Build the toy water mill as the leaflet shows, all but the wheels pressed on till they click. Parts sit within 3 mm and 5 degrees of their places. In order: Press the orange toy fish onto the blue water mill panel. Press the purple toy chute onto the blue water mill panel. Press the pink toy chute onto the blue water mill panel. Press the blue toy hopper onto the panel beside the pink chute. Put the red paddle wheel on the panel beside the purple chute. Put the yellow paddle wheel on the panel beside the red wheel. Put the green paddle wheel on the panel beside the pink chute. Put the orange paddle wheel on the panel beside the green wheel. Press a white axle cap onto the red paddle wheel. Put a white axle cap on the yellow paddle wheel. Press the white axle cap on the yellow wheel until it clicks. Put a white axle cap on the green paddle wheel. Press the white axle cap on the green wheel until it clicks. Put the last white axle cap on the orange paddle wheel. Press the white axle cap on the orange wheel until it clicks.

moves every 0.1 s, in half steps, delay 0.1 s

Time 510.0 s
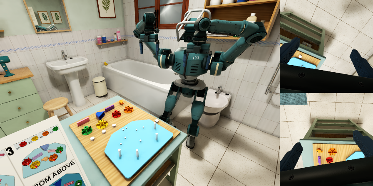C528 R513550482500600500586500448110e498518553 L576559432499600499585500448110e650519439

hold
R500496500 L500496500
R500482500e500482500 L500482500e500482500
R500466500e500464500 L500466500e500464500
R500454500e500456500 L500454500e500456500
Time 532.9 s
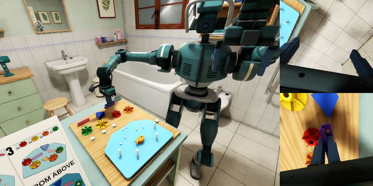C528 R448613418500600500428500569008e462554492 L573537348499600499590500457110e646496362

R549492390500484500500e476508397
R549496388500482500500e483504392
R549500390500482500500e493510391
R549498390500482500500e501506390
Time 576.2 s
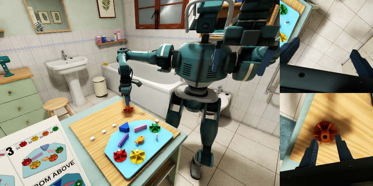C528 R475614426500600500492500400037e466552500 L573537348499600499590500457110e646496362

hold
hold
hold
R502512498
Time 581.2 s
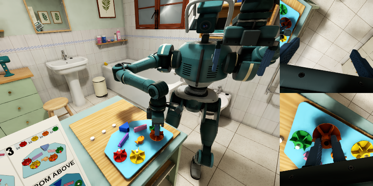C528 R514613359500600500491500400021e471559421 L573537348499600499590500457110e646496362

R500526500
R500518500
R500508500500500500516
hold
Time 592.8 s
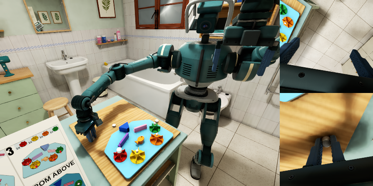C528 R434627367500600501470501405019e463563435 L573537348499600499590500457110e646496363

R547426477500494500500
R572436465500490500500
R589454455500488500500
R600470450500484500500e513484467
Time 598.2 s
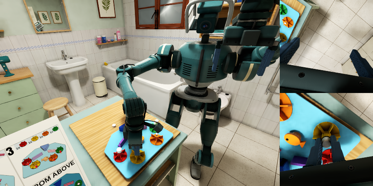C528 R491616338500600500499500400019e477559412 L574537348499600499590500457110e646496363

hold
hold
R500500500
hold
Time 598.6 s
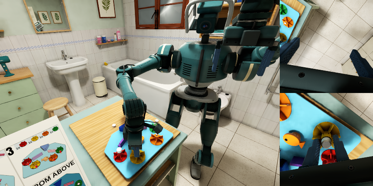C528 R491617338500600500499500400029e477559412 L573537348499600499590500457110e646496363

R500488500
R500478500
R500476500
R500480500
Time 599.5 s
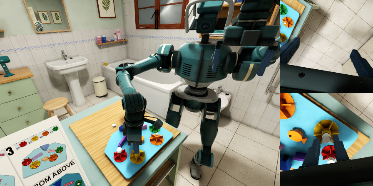C528 R491612338500600500499500400029e477557412 L573537348499600499590500457110e646496363

R500500500
hold
hold
hold
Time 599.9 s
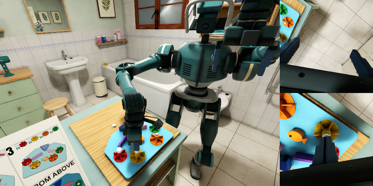C528 R491612338500600500499500400000e477557412 L573537348499600499590500457110e646496363

R500506500
R500514500
R500524500
R500532500
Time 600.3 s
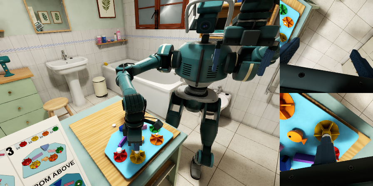C528 R491613338500600500499500400000e477557412 L573537348499600499590500457110e646496363

R500538500
R500540500
R500532500
R500520500
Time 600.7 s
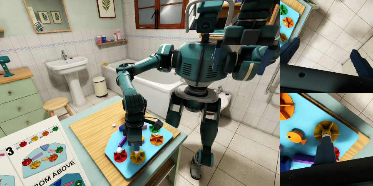C528 R491613338500600499499499400000e477558412 L574537349499600499590500457110e646496362

R500508500
R500498500
R500492500500500500529
hold
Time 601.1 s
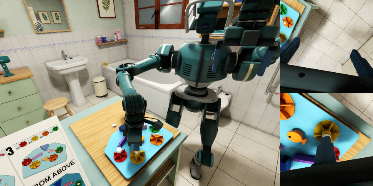C528 R491613338500600500499500400000e477558412 L574537348499600499590500457110e646496363

R500496500
hold
hold
hold
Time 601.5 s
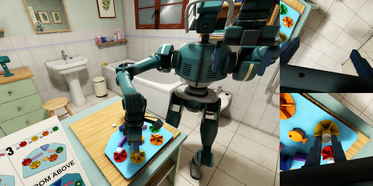C528 R491612338500600500499500400027e477557412 L573537348499600499590500457110e646496363

R500506500
R500514500
R500520500
R500518500
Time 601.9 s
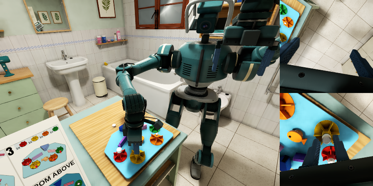C528 R491614338500600500499500400029e477558412 L573537348499600499590500457110e646496363

R500512500
hold
hold
R500500500500500500471
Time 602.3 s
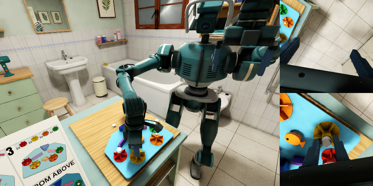C528 R491616338500600500499500400029e477559412 L573537348499600499590500457110e646496363

hold
hold
hold
hold
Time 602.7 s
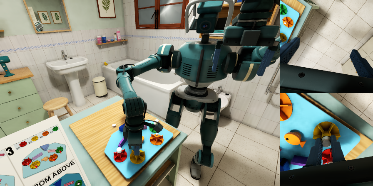C528 R491616338500600500499500400019e477559412 L573537348499600499590500457110e646496363

R500496500
R500492500
R500490500
hold
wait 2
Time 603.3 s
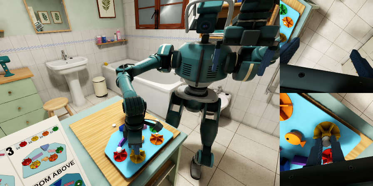C528 R491615338500600500499500400019e477559412 L573537348499600499590500457110e646496363

R500504500
R500508500500500500516
R500508500
hold
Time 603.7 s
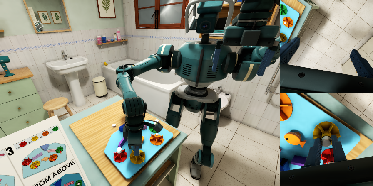C528 R491616338500600500499500400027e477559412 L573537348499600499590500457110e646496363

hold
R500498500
R500480500
R498462504
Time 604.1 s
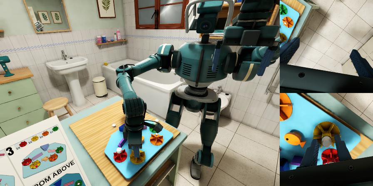C528 R491616338500600500499500400035e477559412 L573537348499600499590500457110e646496363

R483456526500498500500
R467460551502496500500
R450474575502492500500
R441490591500490500500
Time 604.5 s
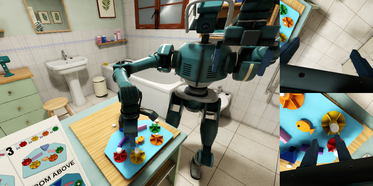C528 R486607346500600500501500400035e473555417 L573537348499600499590500457110e646496363

R436500596500488500500
R436504596500488498500
R438506596502488498500
R438510596502488500500
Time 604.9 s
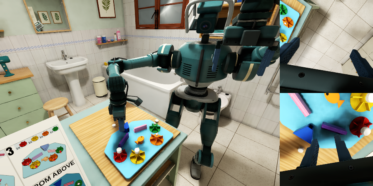C528 R472607366500600499510499400035e462555438 L573537348499600499590500457110e646496363

R441518591502488500500
R443528583500490500500
R457540564
R472548543502498500500
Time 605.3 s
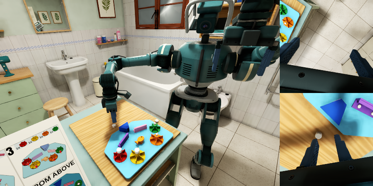C528 R460611385500600499518499402035e457556458 L573537348499600499590500457110e646496362

R484542520
R493532507500500500500
R500518502
hold
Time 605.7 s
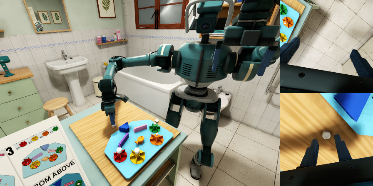C528 R457620389500600500518500402035e457558464 L573537348499600499590500457110e646496363

hold
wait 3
R500498498
hold
hold
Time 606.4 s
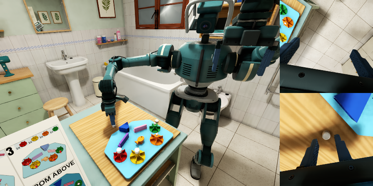C528 R457620389500600500518500402035e457559464 L573537348499600499590500457110e646496363

hold
R500520500
R500536500
R500540502e500504496
R498530500500500500465
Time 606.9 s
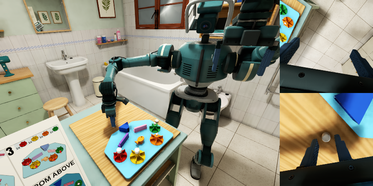C528 R457623389500600500518500402035e457560464 L573537348499600499590500457110e646496363

R498516500
R500508500
hold
hold
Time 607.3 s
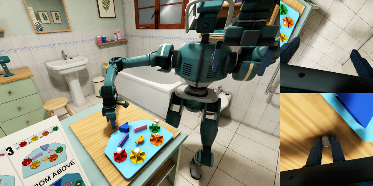C528 R457628389500600500518500402019e457560463 L573537348499600499590500457110e646496362

R502480500
R508454499
R531432493500498500500
R560424488500496500500
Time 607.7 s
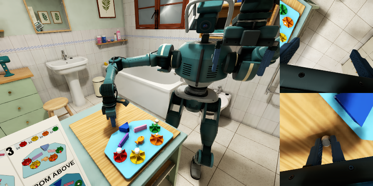C528 R457623389500600500518500402019e457559464 L573537348499600499590500457110e646496362

R588436483500492500500
R609456479502488500500
R617474476502486500500e504492442
R619484474500486498500e506490436
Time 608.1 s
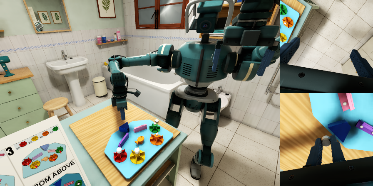C528 R475610386499600500524500403019e457556458 L573537348499600499590500457110e646496362

R621494474500486498500e511496429
R617502476500488500500e518508421
R603508478500490500500e519506428
R582514484500492500500e520508440
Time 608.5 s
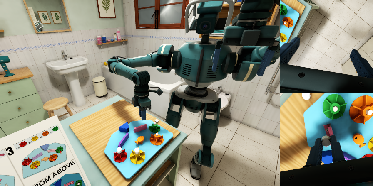C528 R501608380499600500534500406019e460556443 L573537348499600499590500457110e646496363

R549520491
R523522494
R506516497
hold
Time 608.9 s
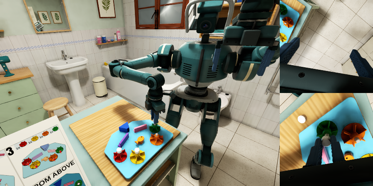C528 R513612378499600500537500407019e464558433 L573537348499600499590500457110e646496362

hold
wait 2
R498502502
R498504502
R498508502
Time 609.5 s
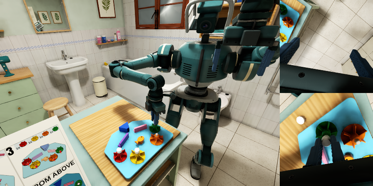C528 R513612378500600500537500407019e464558433 L573537348499600499590500457110e646496362

R500510500
R500514500
R500518500
R500512500
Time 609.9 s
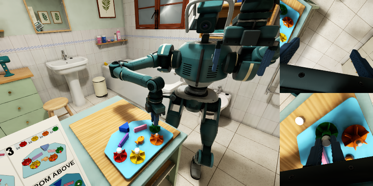C528 R513615378500600500537500407019e463559434 L573537348499600499590500457110e646496362

hold
hold
R500506500500500498510
hold
hold
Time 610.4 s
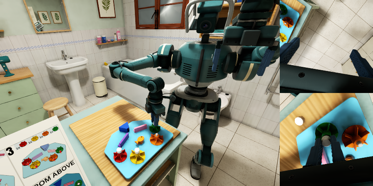C528 R513615378500600500537500407019e463559434 L574537348499600499590500457110e646496362

hold
R500498500
R500490500
R500480500
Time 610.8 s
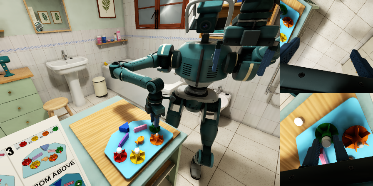C528 R513616378500600500537500407029e463560434 L573537348499600499590500457110e646496362

R500478500
R500482500
hold
hold
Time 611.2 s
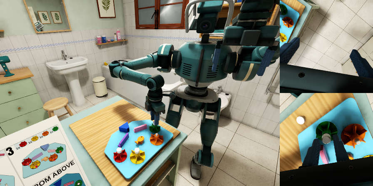C528 R513612378500600500537500407029e463558434 L573537348499600499590500457110e646496362

R500500500500500500471
hold
hold
hold
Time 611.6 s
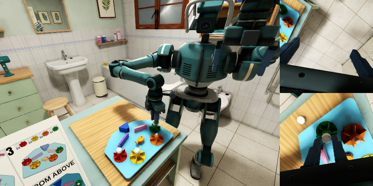C528 R513612378500600500537500407020e463558434 L573537348499600499590500457110e646496362

hold
hold
R500502500
R500510500
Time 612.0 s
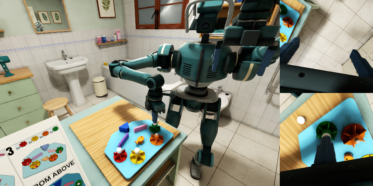C528 R513612378500600500537500407000e463558434 L573537348499600499590500457110e646496362

R500518500
R500526500
R500536500
R500538500502500500500
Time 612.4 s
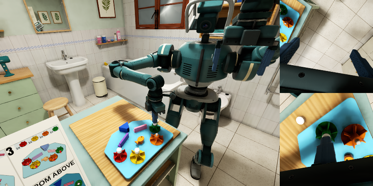C528 R513613378500600499537499407000e463559434 L574537349499600499590500457110e646496362

R498536502
R498526502
R500514502
R500502500
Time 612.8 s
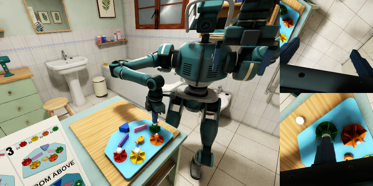C528 R513613378500600499537499407000e463559434 L574537349499600499590500457110e646496362

R500494500502500500529
R500492500
R500494500
hold
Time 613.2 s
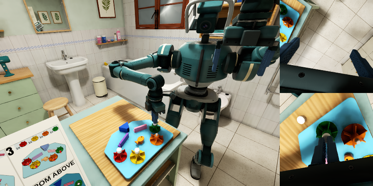C528 R513612378500600501537500407010e463558433 L573537348499600499590500457110e646496362

hold
hold
R500502500
R500510500
